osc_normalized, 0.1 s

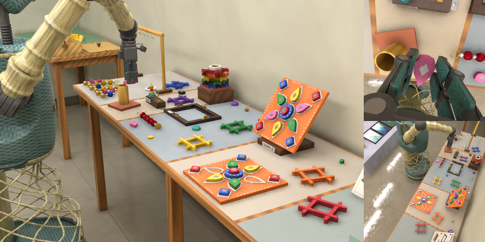R 532 140 954, 0 1 -100, 17 -98 -1, 32. Base. Camera 504 -1968 1487, 11 93 -34, 99 -13 -3

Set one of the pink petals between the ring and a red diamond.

[0.050, -0.169, -0.020, -0.009, 0.003, -0.053, 0.59, 0.000, 0.000, 0.000]
